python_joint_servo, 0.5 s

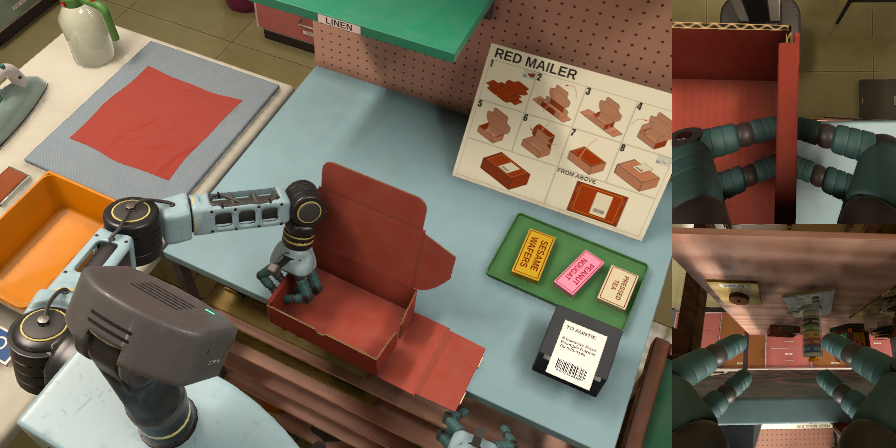R joints 48 78 -108 120 -33 -46 26, 416 -312 757, 80 4 -60, -5 100 0, 59, tips 19 -38 120, 19 38 120, -19 38 120, -19 -38 120. L joints 72 23 -88 69 95 -98 -44, 449 121 832, -44 1 -90, 1 100 0, 3, tips 19 10 107, 19 -9 107, -19 -9 107, -19 10 108. Torso joints 680. Base. Camera -118 -341 2011, 52 31 -79, 48 -88 -3
right.servo_j([0.842, 1.369, -1.888, 2.102, -0.573, -0.796, 0.446])
right.gripper.move(0.059)
right.move_thumb(0.019, -0.038, 0.120)
right.move_index(0.019, 0.038, 0.120)
right.move_middle(-0.019, 0.038, 0.120)
right.move_ring(-0.019, -0.038, 0.120)
left.servo_j([1.264, 0.404, -1.533, 1.201, 1.660, -1.714, -0.775])
left.gripper.move(0.003)
left.move_thumb(0.019, 0.010, 0.107)
left.move_index(0.019, -0.009, 0.107)
left.move_middle(-0.019, -0.009, 0.107)
left.move_ring(-0.019, 0.010, 0.108)
torso.move(0.680)
base.move(0.000, 0.000, 0.000)

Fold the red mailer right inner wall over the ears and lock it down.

right.servo_j([0.984, 1.461, -1.897, 2.262, -0.408, -0.716, 0.219])
right.gripper.move(0.060)
left.servo_j([1.254, 0.389, -1.537, 1.171, 1.662, -1.713, -0.792])
left.gripper.move(0.000)
left.move_thumb(0.019, 0.001, 0.100)
left.move_index(0.019, 0.006, 0.096)
left.move_middle(-0.019, 0.005, 0.096)
left.move_ring(-0.019, -0.005, 0.095)
